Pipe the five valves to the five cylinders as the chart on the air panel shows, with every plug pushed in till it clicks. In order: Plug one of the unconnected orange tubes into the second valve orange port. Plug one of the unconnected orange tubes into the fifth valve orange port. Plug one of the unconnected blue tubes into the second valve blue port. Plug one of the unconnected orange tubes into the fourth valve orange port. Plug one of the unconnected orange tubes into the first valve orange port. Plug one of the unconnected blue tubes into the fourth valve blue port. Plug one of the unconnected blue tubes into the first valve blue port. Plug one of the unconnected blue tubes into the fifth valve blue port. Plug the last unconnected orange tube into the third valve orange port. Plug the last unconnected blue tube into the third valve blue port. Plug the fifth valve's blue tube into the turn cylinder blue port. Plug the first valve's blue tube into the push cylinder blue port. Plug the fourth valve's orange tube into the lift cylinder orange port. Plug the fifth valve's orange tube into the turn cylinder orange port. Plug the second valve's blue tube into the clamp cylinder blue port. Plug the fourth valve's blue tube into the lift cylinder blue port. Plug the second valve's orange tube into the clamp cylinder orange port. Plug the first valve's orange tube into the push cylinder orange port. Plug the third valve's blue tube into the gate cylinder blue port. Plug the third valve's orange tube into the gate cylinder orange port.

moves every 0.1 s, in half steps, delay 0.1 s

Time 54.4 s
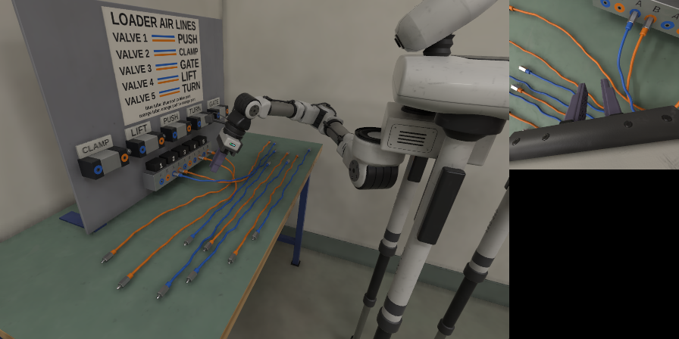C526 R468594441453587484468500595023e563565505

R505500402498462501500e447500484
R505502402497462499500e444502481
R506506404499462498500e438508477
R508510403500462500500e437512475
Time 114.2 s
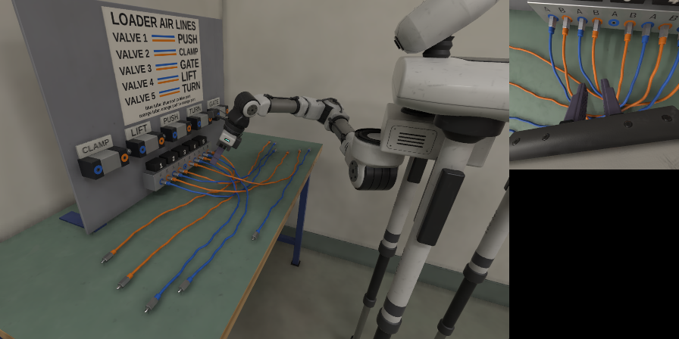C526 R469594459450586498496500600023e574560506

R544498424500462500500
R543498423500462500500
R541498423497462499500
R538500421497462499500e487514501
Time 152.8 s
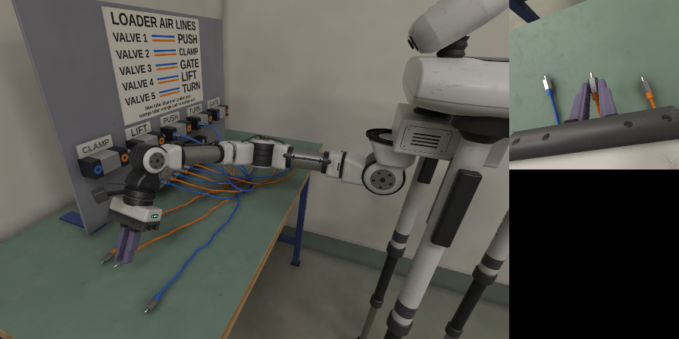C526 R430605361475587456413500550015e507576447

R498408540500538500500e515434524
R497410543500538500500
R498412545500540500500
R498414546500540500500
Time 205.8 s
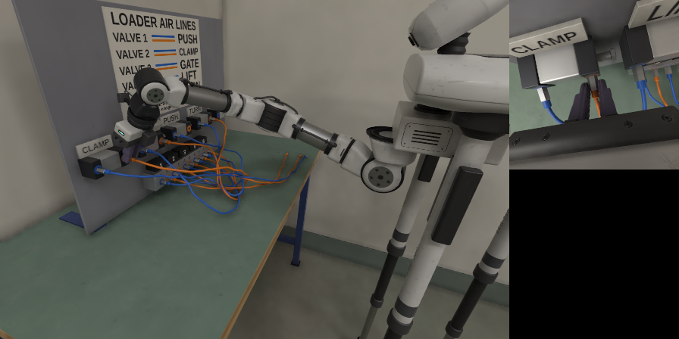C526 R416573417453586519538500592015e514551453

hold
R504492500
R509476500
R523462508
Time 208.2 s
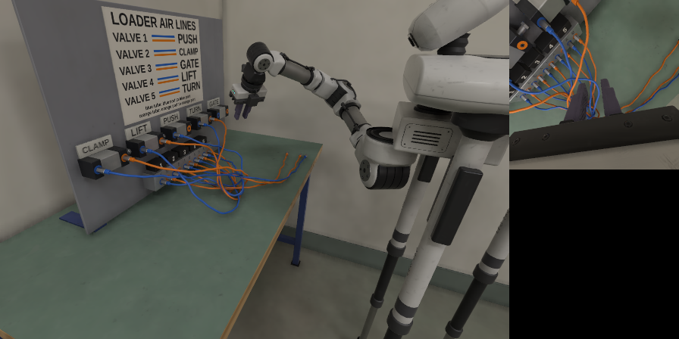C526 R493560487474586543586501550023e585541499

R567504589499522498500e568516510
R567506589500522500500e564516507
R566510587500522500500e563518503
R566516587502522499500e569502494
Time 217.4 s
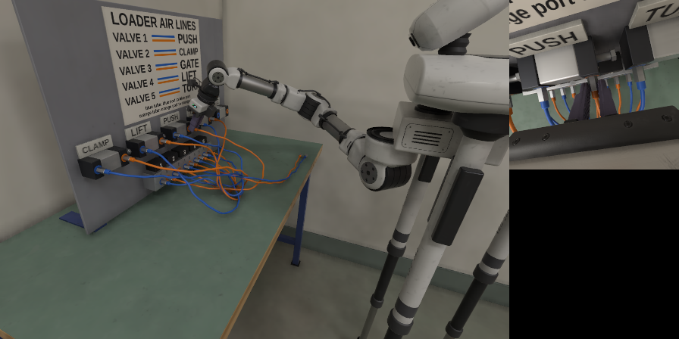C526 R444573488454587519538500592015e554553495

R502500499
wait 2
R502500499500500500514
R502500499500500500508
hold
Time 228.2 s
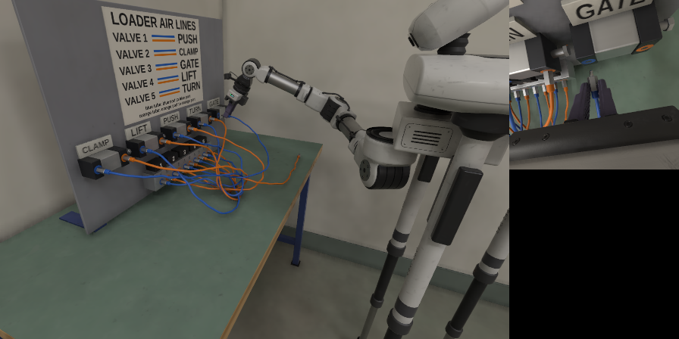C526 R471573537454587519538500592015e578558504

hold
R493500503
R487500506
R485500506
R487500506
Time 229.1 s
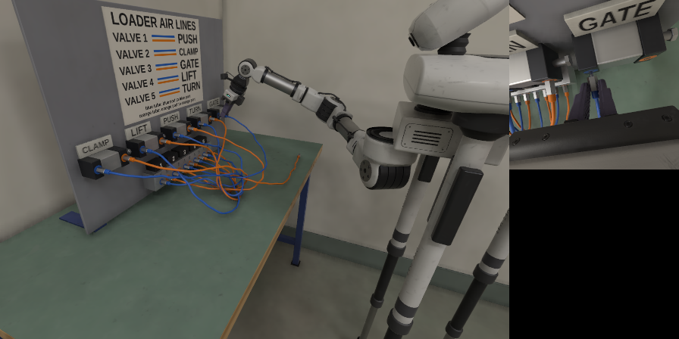C526 R467573538454587518538501592015e572558503

R483502507
R482504508
hold
hold
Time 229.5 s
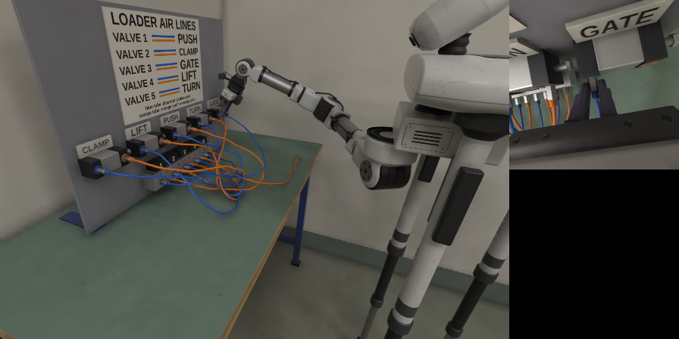C526 R465573539455587518538501592015e570557502

R497502503
R503502501
R504500500
hold
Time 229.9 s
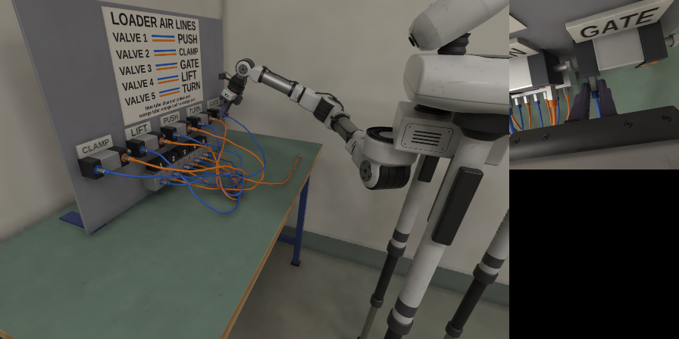C526 R465573539454587519538500592015e572558503

hold
R504500498500500500514
R504500498500500500508
hold
hold
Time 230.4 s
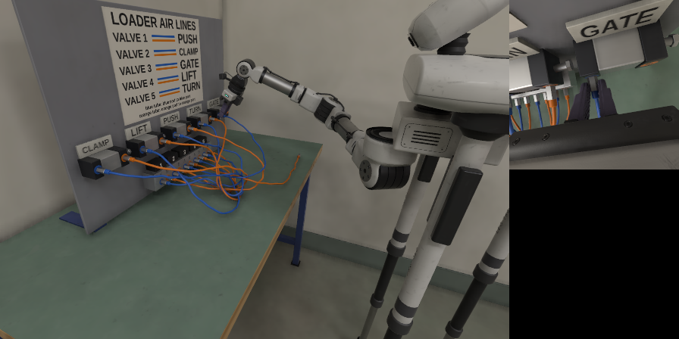C526 R466573539453586519538500592027e572558503

R502492499e501488497
R506478499
R523462497
R542454491
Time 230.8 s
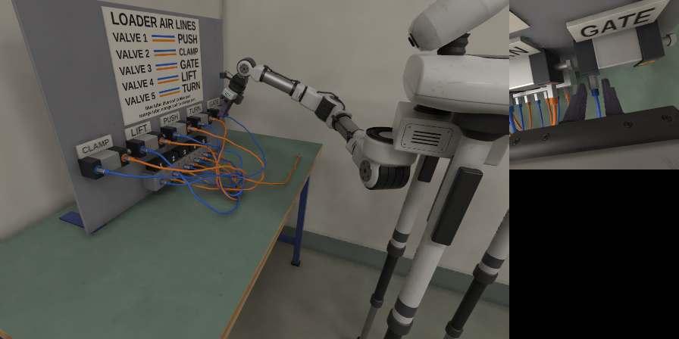C526 R467570538454587519538500593023e573555502

R564456487500506500500
R584464488500514500500e579478505
R600476489499524498500
R605486492499532498500
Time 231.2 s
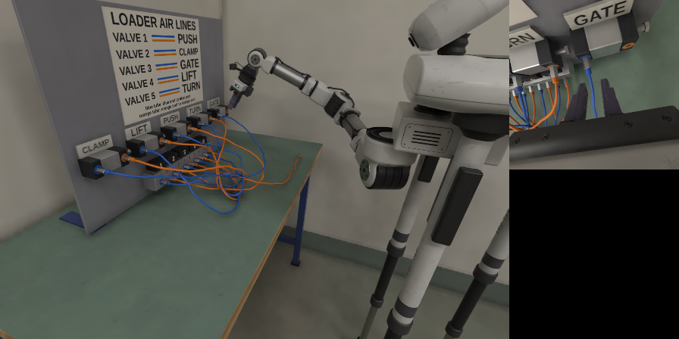C526 R482562536455586522544500590023e589551503

R607492495500538500500e593488494
R607494501500540500500e593486488
R610496507497540499500e587488484
R609498514497540499500e582490482
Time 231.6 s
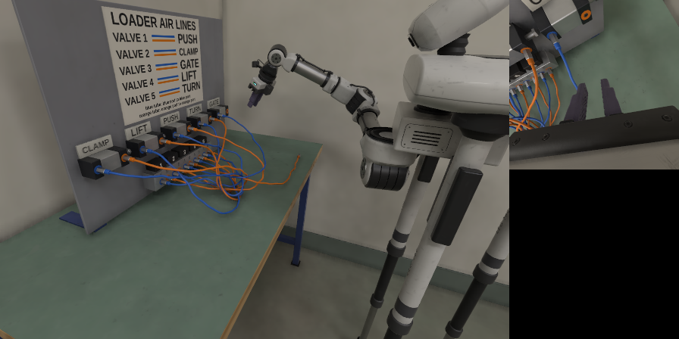C526 R504560535462586534567500574023e608549501

R608500519499538498500e578492479
R608500523500538500500e575494476
R606510524499540498500e570498474
R602526524499540498500e566508476
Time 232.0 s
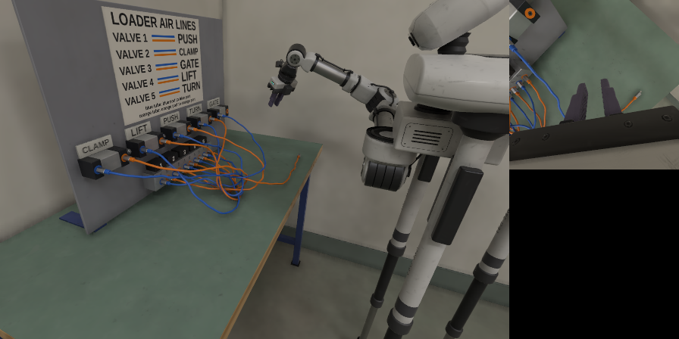C526 R527560539473586543585500553023e624548496

R592548521499538498500e562516477
R580568518500538500500
R566582513500538500500
R556590508499538498500e533526490
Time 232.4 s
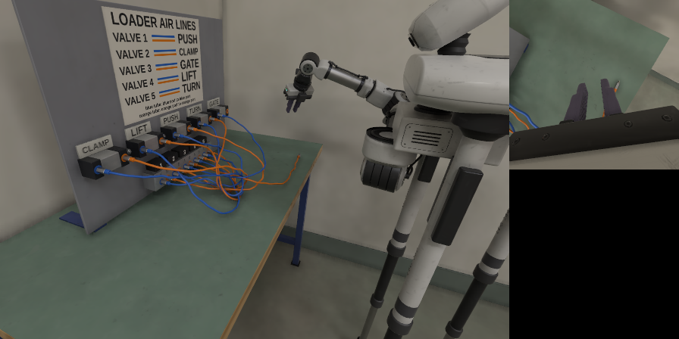C526 R545571543486586549596500527023e636553492

R544596507499540498500e522524495
R537598506500540500500e513528501
R531596502500538500500e506528504
R526588500500538500500
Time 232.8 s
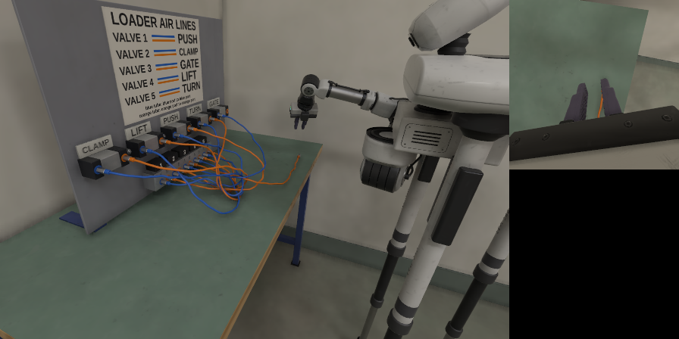C526 R555592544501587550600500498023e640559492

R519572498499534498500
R511554500499530498500
R506534499500520500500
R502516499
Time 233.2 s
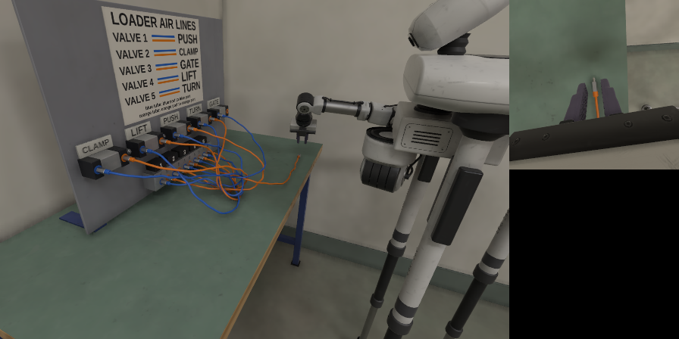C526 R558606544513587548597500474023e637563494

R502504499500502500500
hold
hold
R496514500
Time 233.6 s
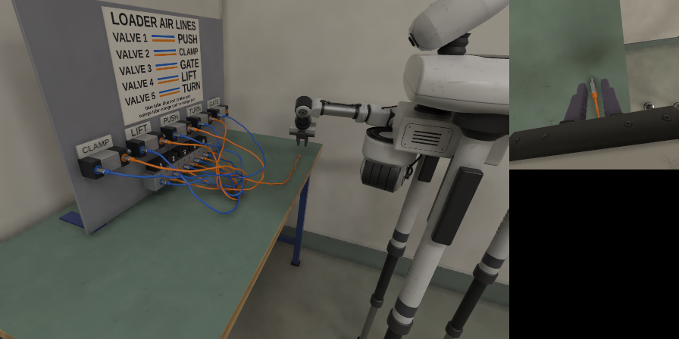C526 R558607544514587548596500473023e637564494

R491528500500502500500e490508507
R488542498e488510507
R490546498500502500500
R495546498500504500500
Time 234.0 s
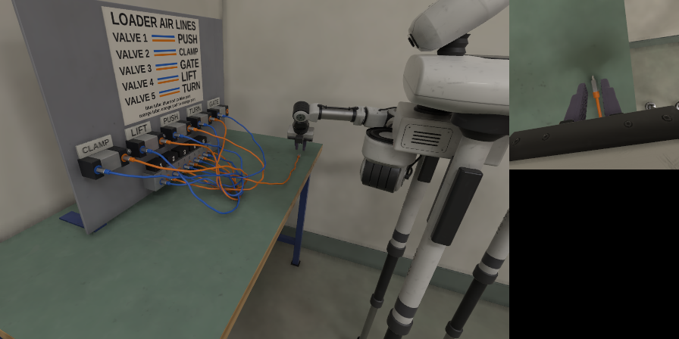C526 R557615544514587548596500471023e636566496

R497540499
R499534498500502500500
R500522500500502500500
R500512500
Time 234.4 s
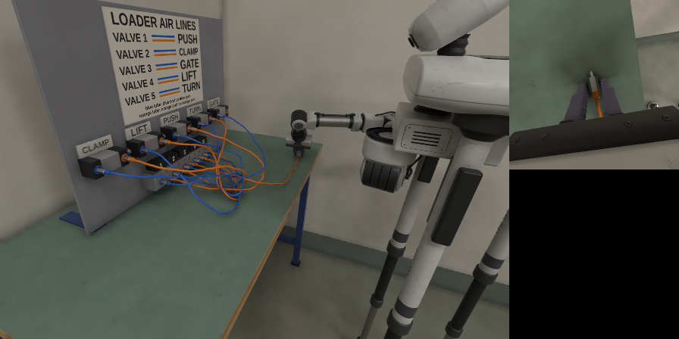C526 R556622544516587548595500469023e635570497

hold
hold
R500504500500500500478
hold
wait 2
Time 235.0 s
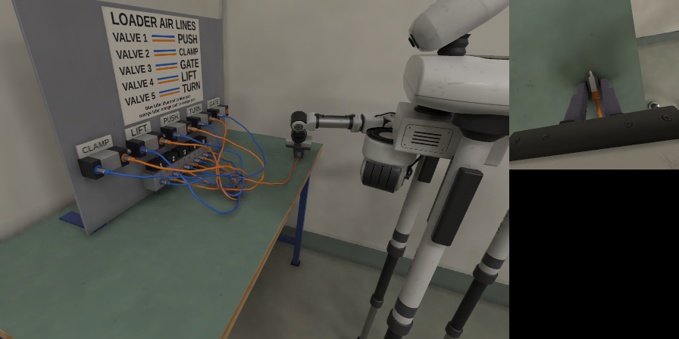C526 R556622544515586548595501469015e635570497

hold
hold
R500494500
R498478501
R493456503500494500500e499476498
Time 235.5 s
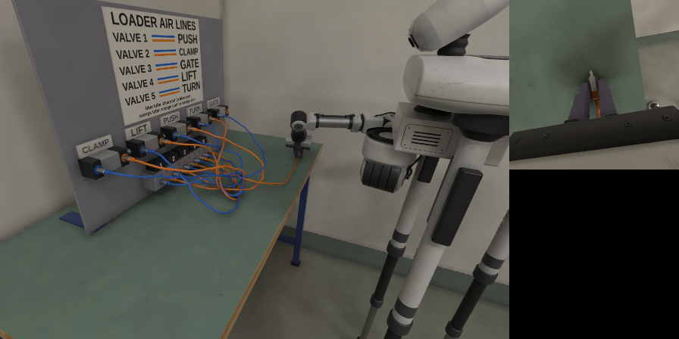C526 R556620544516586548595500469015e635570497

R486440504500484500500e500466496
R481426506500474500500e499462494
R475416507498468501500e503466492
R470410506498462501500e501468493
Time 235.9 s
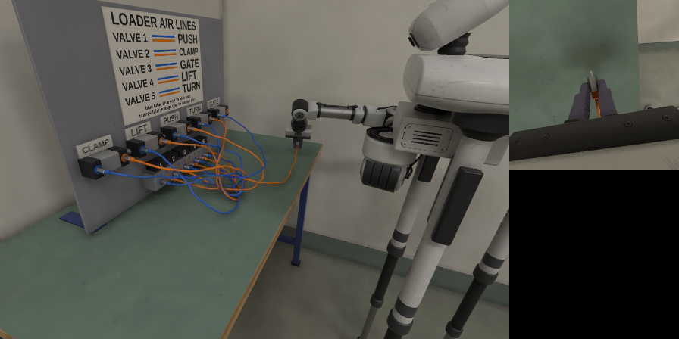C526 R552605545507587549599500485015e635562496

R466410506500460500500e498470494
R464410507500460500500e492470497
R461412506500460500500e487472499
R459412507501460502500e482478503
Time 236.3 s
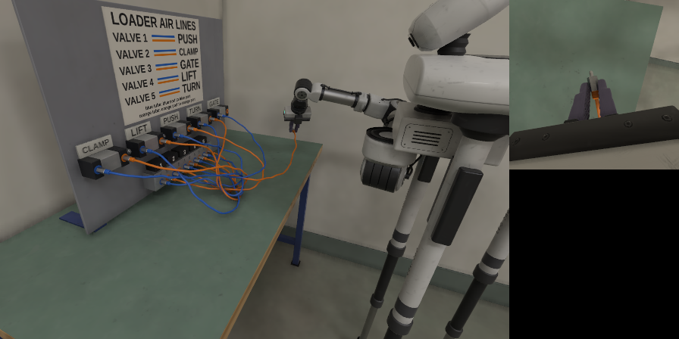C526 R545586546493587549599500515015e633556495

R455416506501462502500e475478507
R449420507500462500500e465476509
R440424508500460500500e455480513
R432432510500460500500e445482515
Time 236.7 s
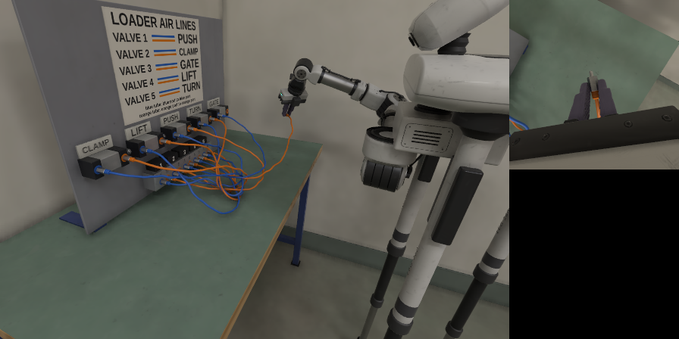C526 R534569547479587545591500542015e626551497

R422442512501460502500e437482516
R414458513501460502500
R410472513501460502500
R405486513502460499500
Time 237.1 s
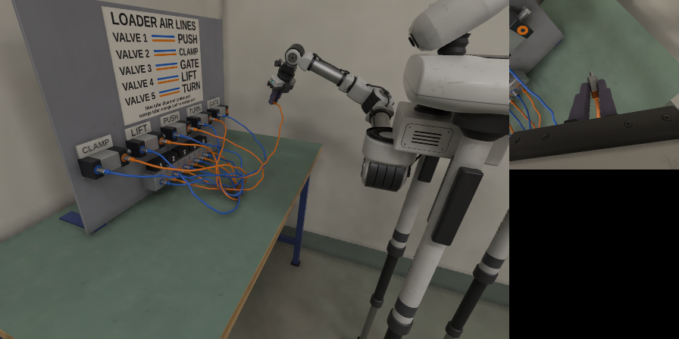C526 R516559550466587537574501567015e611549501

R403496512502462499500e417504514
R403506512501462502500e417504510
R404512511501460502500
R411522510501464502500
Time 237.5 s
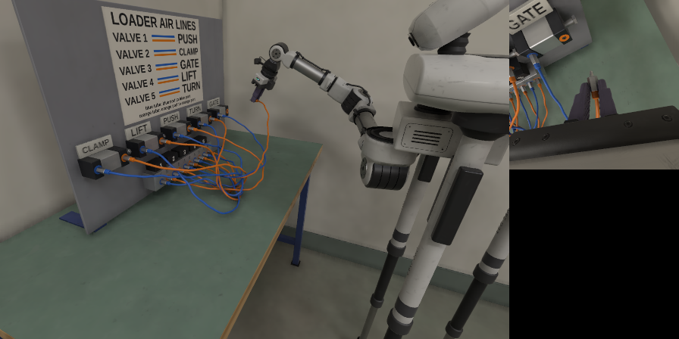C526 R496559553457587526552500585015e592551503

R422538510500470500500
R437548510502480499500
R454550509
R468542507501498502500e479516502
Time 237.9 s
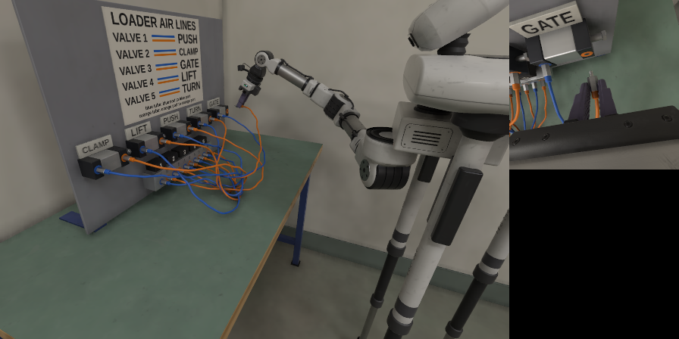C526 R482568555454587519538500592015e580556504

R478534505e492512501
R486520504
R494508502
hold
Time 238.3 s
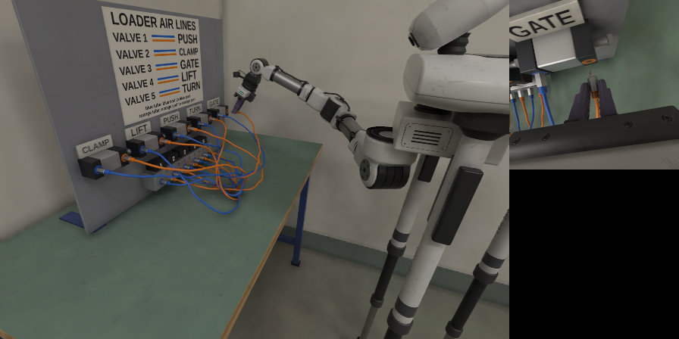C526 R479573556454587519538500592015e578558504

hold
hold
R493500503
R487500506
R485500505
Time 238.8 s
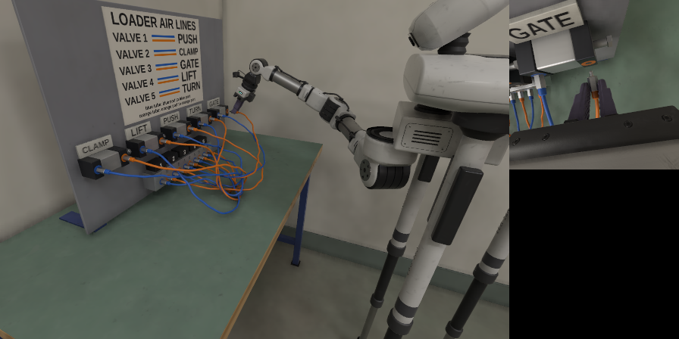C526 R477573557454587519538501592015e576558504

R486500504
R487500506
R487500506
R487502506
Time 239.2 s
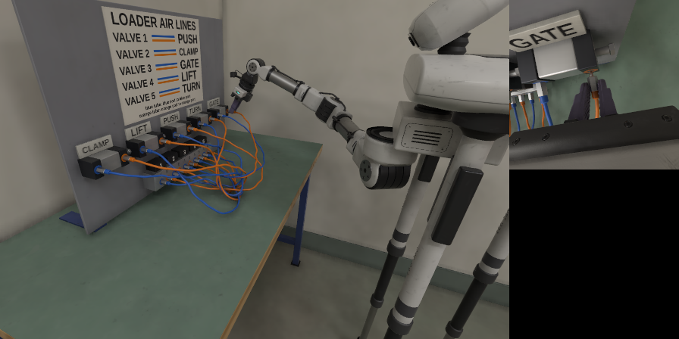C526 R475573557454587519538501592015e572558503

R485502506
R483504507
R482504508503500501500
hold
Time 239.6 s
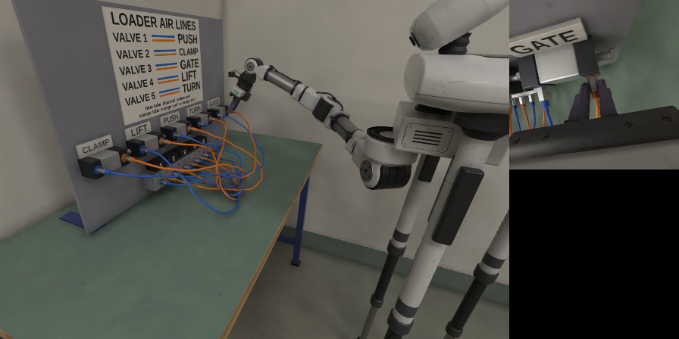C526 R473573558454587518538500592015e569557502

hold
R496502502
R504502498
hold
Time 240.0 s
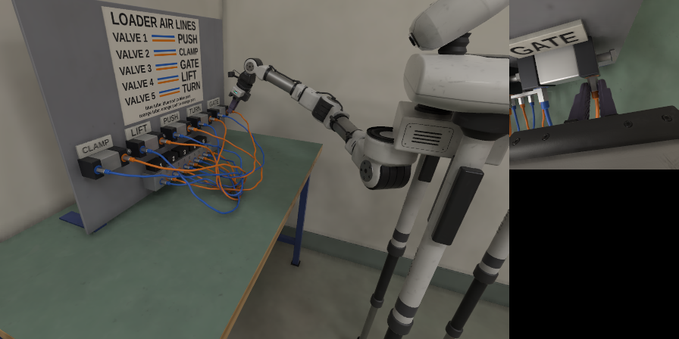C526 R473573558454587519538500592015e570557502

hold
R504500498
hold
R504500498499500498536
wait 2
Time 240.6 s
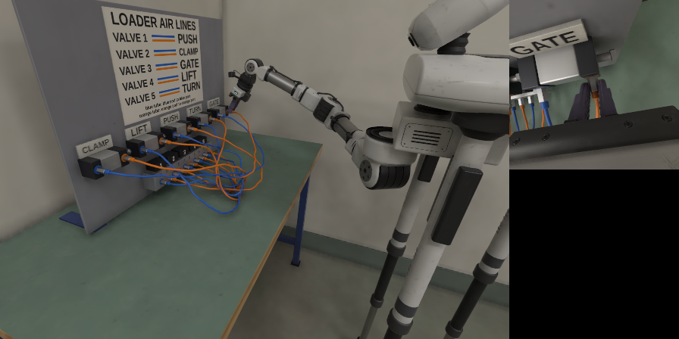C526 R473573558453586520538500592015e571558502

hold
hold
hold
R500498500
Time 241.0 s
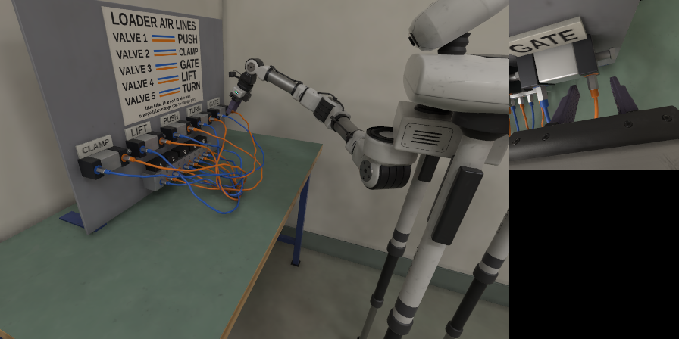C526 R474573558454587519538500592051e571558502

R504486498
R509470496
R523452492
R538440486e530468498
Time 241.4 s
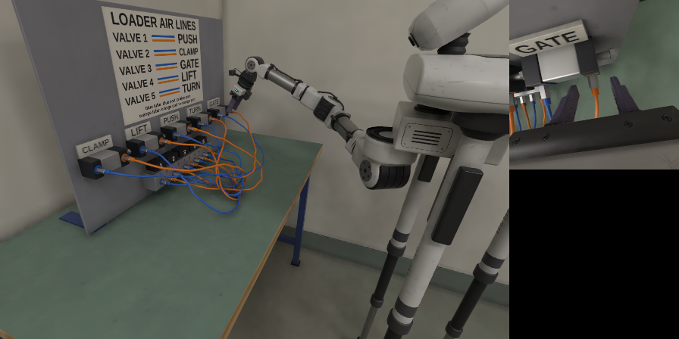C526 R475569557454587519538500592051e572555502

R554436479e550466500
R568436475e562470502
R575440472498500501500e568478501
R574446470e567482499
